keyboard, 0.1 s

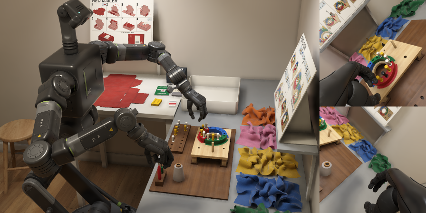R -43 829 1150, 0 100 0, 100 0 -5, 30, tips 15 24 124, 23 69 126, 6 69 125, -10 40 66, -21 39 59. L 133 903 1613, 3 100 0, -86 2 51, 21, tips 15 -29 124, 24 -65 125, 6 -65 125, -10 -41 66, -21 -40 59. Base. Camera 1039, -2 46 89, 100 5 0

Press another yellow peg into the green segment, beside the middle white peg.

R> x1 L> a12 f8 w15 q1
